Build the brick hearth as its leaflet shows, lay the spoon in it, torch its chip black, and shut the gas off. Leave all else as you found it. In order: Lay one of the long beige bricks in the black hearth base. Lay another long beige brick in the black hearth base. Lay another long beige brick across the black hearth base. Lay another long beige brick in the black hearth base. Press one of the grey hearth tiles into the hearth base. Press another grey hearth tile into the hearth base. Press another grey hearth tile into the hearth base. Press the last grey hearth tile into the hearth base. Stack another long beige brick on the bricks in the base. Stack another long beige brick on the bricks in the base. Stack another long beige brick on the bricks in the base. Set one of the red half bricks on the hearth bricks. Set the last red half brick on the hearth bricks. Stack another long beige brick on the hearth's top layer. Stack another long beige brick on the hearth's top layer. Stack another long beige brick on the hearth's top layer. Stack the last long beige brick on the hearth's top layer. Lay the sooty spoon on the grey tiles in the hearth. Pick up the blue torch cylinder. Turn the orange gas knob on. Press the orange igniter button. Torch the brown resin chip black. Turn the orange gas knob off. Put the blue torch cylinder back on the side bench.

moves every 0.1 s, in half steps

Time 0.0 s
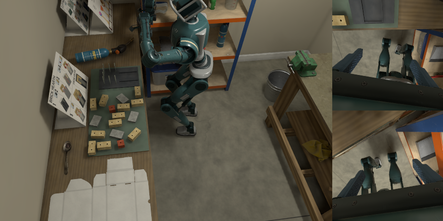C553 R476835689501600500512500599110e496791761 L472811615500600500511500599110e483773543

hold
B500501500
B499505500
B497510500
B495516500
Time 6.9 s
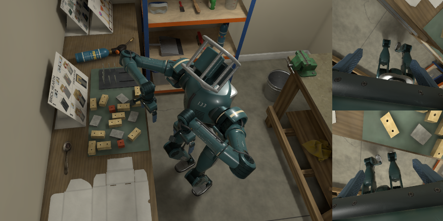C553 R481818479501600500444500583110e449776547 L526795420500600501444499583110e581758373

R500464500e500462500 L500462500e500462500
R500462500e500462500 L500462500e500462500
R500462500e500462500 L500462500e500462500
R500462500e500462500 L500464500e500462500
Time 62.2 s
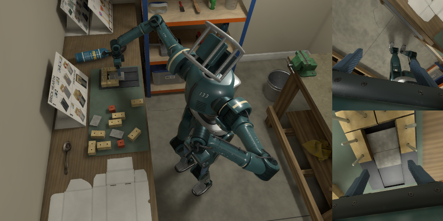C553 R426847593502600500488500599089e491761607 L536779387500600501444499583110e602753369

R502426476500492500500
R502452452500486500500
R503478424500478500500
R504496396500470500500
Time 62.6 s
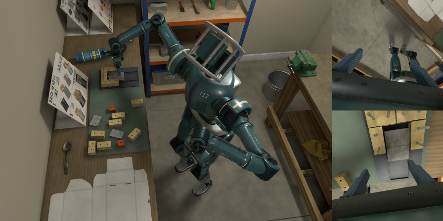C553 R426838581502600501476500597089e493759608 L536779387500600501444499583110e602753369

R505504380500466498500
R506508374500466500500
R504508374500464500500
R506508374498464500500
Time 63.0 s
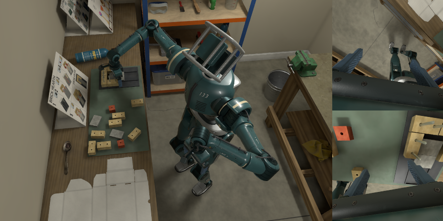C553 R427839555502600501451500587089e484767604 L536779387500600501444499583110e602753369

R506508374498464500500
R506508374500464500500
R504506374500464500500e434562438
R504506374498464502500e437560426
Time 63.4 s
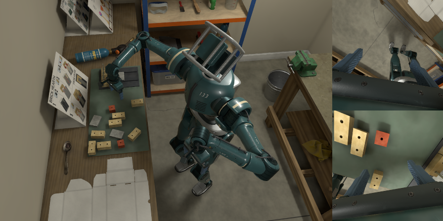C553 R429840528501600501430500572089e471781593 L536779387500600501444499583110e602753369

R504506374498464502500e441554420
R508510374500466500500
R504506374500466500500
R504506374500464500500
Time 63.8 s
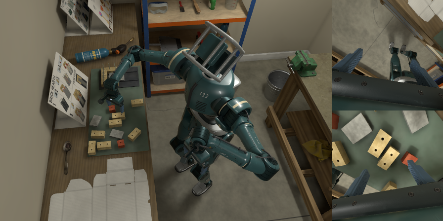C553 R430842501501600501414500551089e458792574 L536779387500600501444499583110e602753369

R504506376498464502500
R505506380498466502500
R506506398498472502500
R503504428500480500500
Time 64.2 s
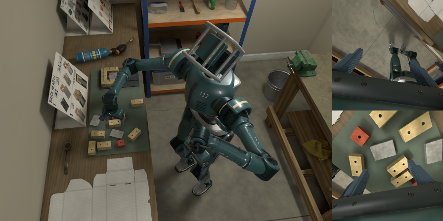C553 R431843478500600500405500530089e452797552 L536779387500600501444499583110e602753369

R502502460500488500500
R500502484
hold
R500500500
hold
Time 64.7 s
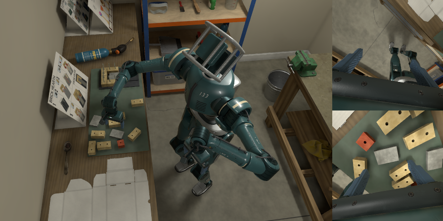C553 R431843475500600500404500527089e452797547 L536779387500600501444499583110e602753369

R500506500
R500520500
R502542500
R504568500e508520503
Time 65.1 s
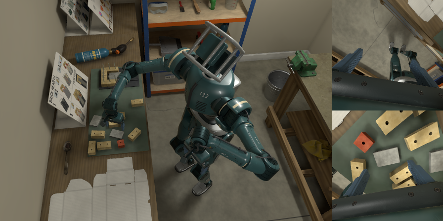C553 R431847475500600500404500527089e452799547 L536779387500600501444499583110e602753369

R504582500e510524501
R500578500e510526499
R500564500e508524497
R500548500
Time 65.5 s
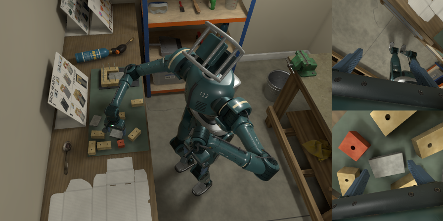C553 R432865475500600501404500527089e454804547 L536779387500600501444499583110e602753369

R500528500
hold
hold
R500500500500500500478
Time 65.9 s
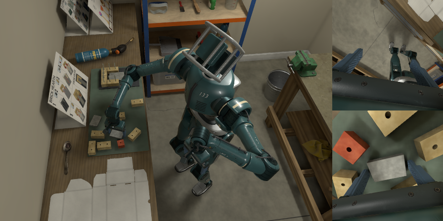C553 R432867475500600500404500527089e455806547 L536779387500600501444499583110e602753369

hold
R500500500
hold
hold
hold
